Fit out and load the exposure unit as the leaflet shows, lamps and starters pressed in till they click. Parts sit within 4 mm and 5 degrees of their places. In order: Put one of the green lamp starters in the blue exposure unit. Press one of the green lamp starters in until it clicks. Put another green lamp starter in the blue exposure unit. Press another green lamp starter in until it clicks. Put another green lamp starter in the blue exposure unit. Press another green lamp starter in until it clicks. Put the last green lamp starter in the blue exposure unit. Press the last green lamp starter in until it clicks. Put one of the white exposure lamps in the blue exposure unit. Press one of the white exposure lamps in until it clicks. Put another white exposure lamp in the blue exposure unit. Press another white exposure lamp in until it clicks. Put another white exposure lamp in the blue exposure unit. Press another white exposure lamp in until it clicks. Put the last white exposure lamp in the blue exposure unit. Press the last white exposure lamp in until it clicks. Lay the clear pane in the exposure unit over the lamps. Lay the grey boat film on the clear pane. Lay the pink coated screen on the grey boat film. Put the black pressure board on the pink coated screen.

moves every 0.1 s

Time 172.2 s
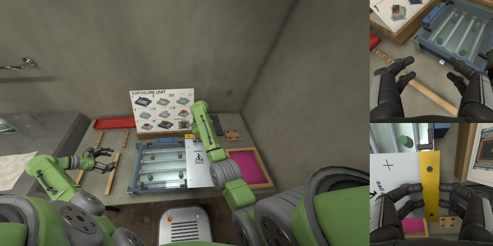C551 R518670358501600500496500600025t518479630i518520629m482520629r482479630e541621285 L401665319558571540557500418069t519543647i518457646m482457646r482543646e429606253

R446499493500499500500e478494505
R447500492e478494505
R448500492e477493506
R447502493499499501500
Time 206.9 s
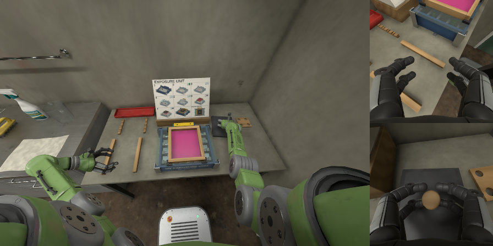C551 R582695410507564576600500491012t519486630i518514631m482516633r482483632e561627291 L401665318558571540557500418069t519543647i518457646m482457646r482543646e428607252

R506467484500499499500r500506496
R508462475m500494496
R506460468500499500500r500507496
R502460466500498501500m500494496r500507496
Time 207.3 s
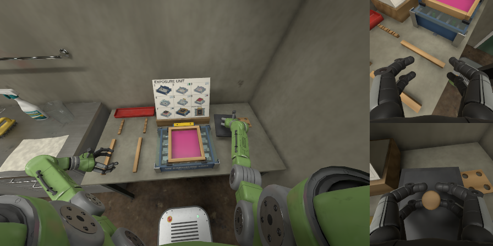C551 R585681402506564577600499492012t519486630i518514631m482516632r482483632e560628280 L401665318558571540557500418069t519543647i518457646m482457646r482543646e428607252

R491463469m500494495
R479464474500498500500r500508495
R466469477499498500500m500493495
R458474479499498500500r500508495
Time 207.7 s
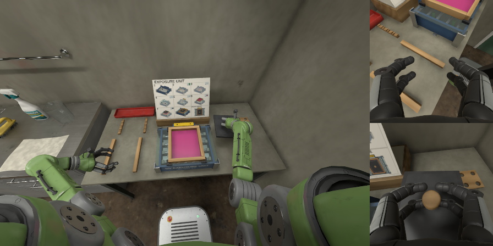C551 R577667391504564577600500495012t519486630i518514631m482516631r482484631e556628267 L401665319558571540557500418069t519543647i518457646m482457646r482543646e428607253

R452481478500497500500m500492496
R449486477500497500500r500508495
R448491477500497501500e491502477
R448493477500497501500m500491496r500509495e494502480
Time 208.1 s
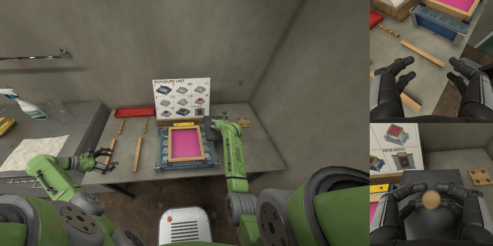C551 R557661382501564577600499499012t519486630i518514631m482516631r482484631e551628257 L401665319558571540557500418069t519543647i518457646m482457646r482543646e429607253

R448495477e496501481
R448494477500498500500m500491495
R449495477500497500500
R449496477499497501500m500490495r500509494
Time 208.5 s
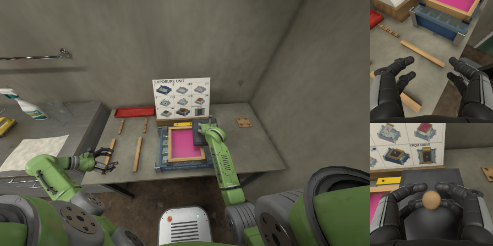C551 R534660373499564577600499502012t519486630i518514631m482516631r482484631e550628249 L401665319558571540557500418069t519543647i518457646m482457646r482543646e429607253

R449498477499497501500r500510494
R450501477500497501500
R453505477500497500500m500490494
R458507480499497500500
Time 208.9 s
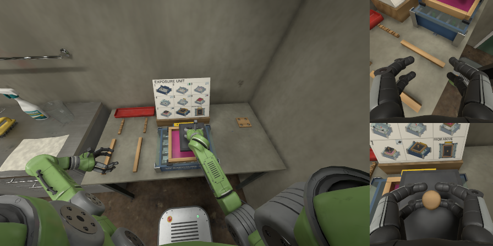C551 R513661364496563577600499505012t519486630i518514631m482516631r482484631e550628247 L401665319558571540557500418069t519543647i518457646m482457646r482543646e429607253

R469506485m500489494
R481504491r500511494
R492501495
Rm500489494
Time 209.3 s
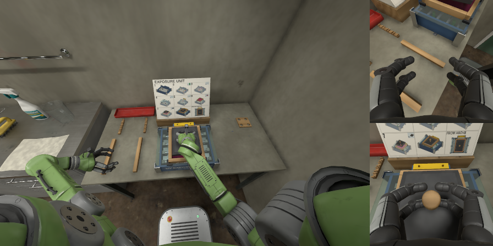C551 R503664360495564577600500507012t519486630i518514631m482516631r482484631e550629248 L401665319558571540557500418069t519543647i518457646m482457646r482543646e429607253

hold
hold
Rm500488494r500512494
hold
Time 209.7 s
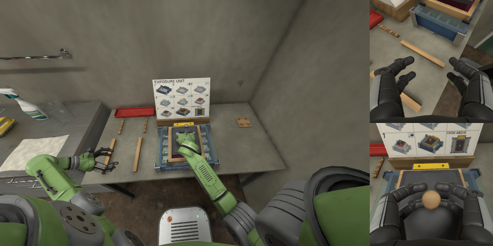C551 R503664360495564577600500507012t519486630i518514631m482516631r482484631e550629248 L401665319558571540557500418069t519543647i518457646m482457646r482543646e429607253

hold
Rm500488493r500512493
hold
hold
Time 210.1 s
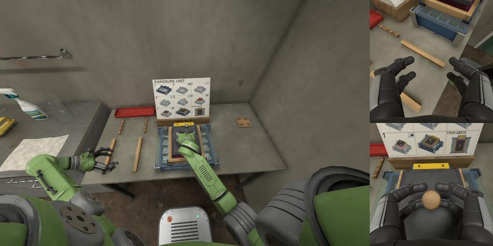C551 R503664360495564577600500507012t519486630i518514631m482515631r482484631e550629248 L401665319558571540557500418069t519543647i518457646m482457646r482543646e429607253

R501497497r500513493
Rm500487493
hold
Rm500487492r500513492
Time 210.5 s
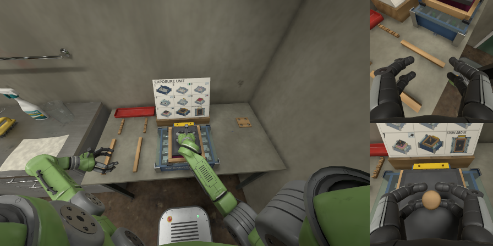C551 R503664360495564577600500507012t519486630i518514631m482515631r482485631e550629248 L401665319558571540557500418069t519543647i518457646m482457646r482543646e429607253

hold
hold
R501499498
R501501498r500514492
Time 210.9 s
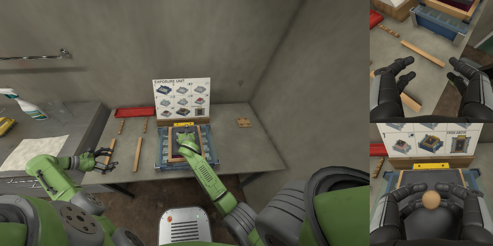C551 R503664360495564577600500507012t519486630i518514631m482515631r482485631e550629247 L401665319558571540557500418069t519543647i518457646m482457646r482543646e429607253

R501504498m500486492
R500507498
R501509498
R501509498
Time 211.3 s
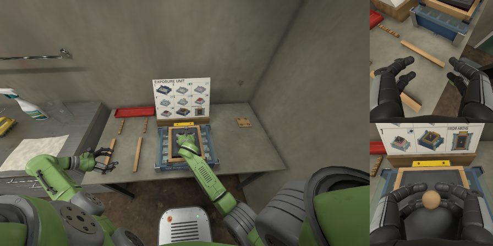C551 R503668360495564577600500507012t519486630i518514631m482515631r482485631e550630247 L401665319558571540557500418069t519543647i518457646m482457646r482543646e429607253

R501508498
R501508498
R501508498
R501506498r500515491
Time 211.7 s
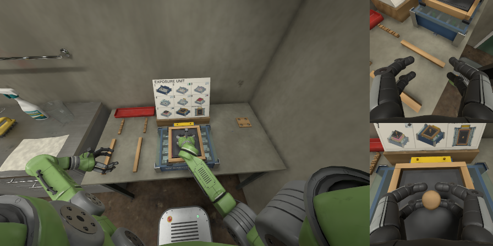C551 R503673360495564577600500507012t519486630i518514631m482515631r482485631e550631247 L401665319558571540557500418069t519543647i518457646m482457646r482543646e429607253

R501503498m500486491
R501502498m500485491
hold
hold
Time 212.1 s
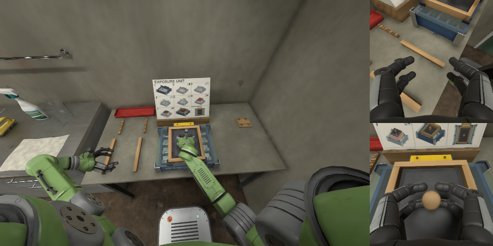C551 R503674360495564577600500507012t519486630i518514631m482515631r482485631e550631248 L401665319558571540557500418069t519543647i518457646m482457646r482543646e429607253

R501500498t500495500i500504500m500489492r500511492
R501501499t500490500i500510500m500496493r500504493
Rt500485501i500515500m500503494r500497494
Rm500506496r500494496
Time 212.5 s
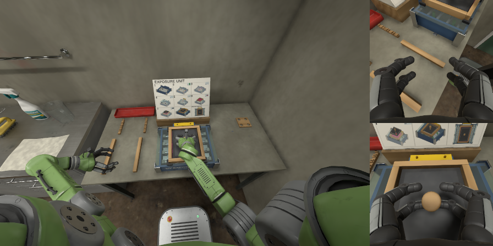C551 R503675360495564577600500507036t519474631i518525631m482517626r482483626e550631248 L401665319558571540557500418069t519543647i518457646m482457646r482543646e429607253

Rm500508498r500492498
Rm500508501r500492501
Rm500508502r500492502
Rt500500499m500506504r500494504
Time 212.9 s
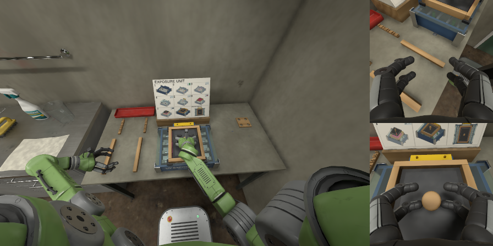C551 R503675360495564577600500507044t519470631i518530631m482527627r482473627e550631248 L401665319558571540557500418069t519543647i518457646m482457646r482543646e429607254

R501500499m500504504r500496504
hold
R501497499r500499501
R501493498
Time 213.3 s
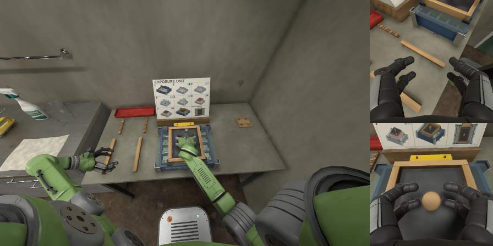C551 R503674360495564576600500507044t519470630i518530631m482530630r482470630e550631248 L401665319558571540557500418069t519543647i518457646m482457646r482543646e429607254

R501487498
R502480500
R505472504
R511468509
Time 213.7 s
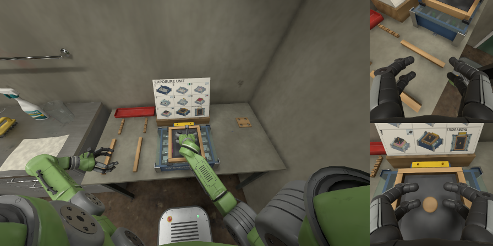C551 R504665361495564576600500507044t519470630i518530631m482530630r482470630e550629248 L401665319558571540557500418069t519543647i518457646m482457646r482543646e429607254

R519471518
R527478526
R534483530
R537486529
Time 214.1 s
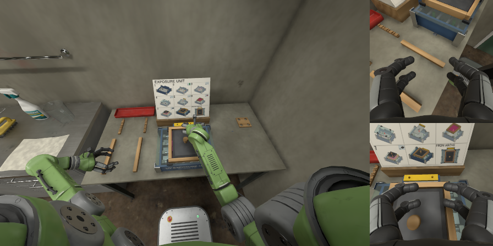C551 R516656372495564576600500507044t519470630i518530631m482530630r482470630e548627253 L401665319558571540557500418069t519543647i518457646m482457646r482543646e429607254

R542486519
R546486508
R549487500
R547487497
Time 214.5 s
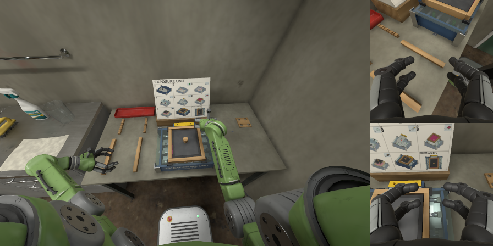C551 R535651376494564576600500507044t519470630i518530631m482530630r482470630e549626253 L401665319558571540557500418069t519543647i518457646m482457646r482543646e429607253

R538490497
R527493498
R514496499
R505498499
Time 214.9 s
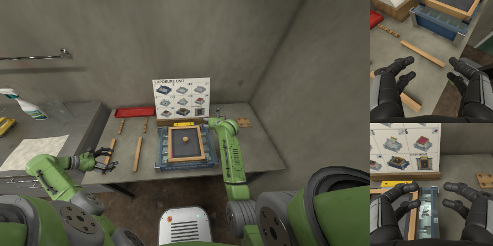C551 R545648375494564576600500507044t519470630i518530631m482530630r482470630e550625252 L401665319558571540557500418069t519543647i518457646m482457646r482543646e429607254

hold
hold
hold
hold
hold
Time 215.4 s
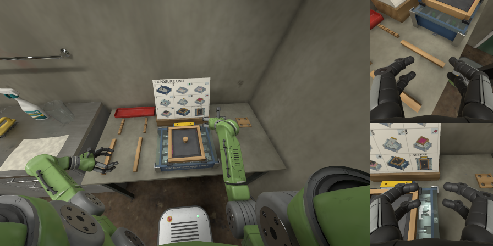C551 R545648375495564576600500507044t519470630i518530631m482530630r482470630e550625252 L401665319558571540557500418069t519543647i518457646m482457646r482543646e429607254

hold
hold
hold
hold
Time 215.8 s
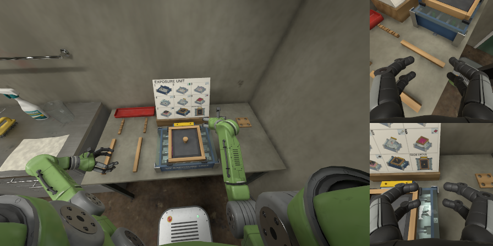C551 R545648375495564576600500507044t519470630i518530631m482530630r482470630e550625252 L401665319558571540557500418069t519543647i518457646m482457646r482543646e429607253

hold
hold
hold
hold
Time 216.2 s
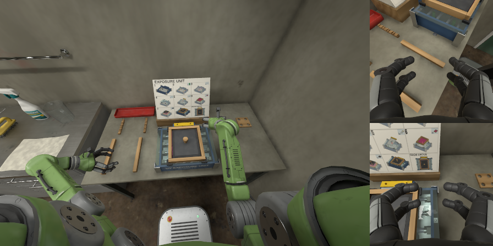C551 R545648375495564576600500507044t519470630i518530631m482530630r482470630e550625252 L401665319558571540557500418069t519543647i518457646m482457646r482543646e429607253

done
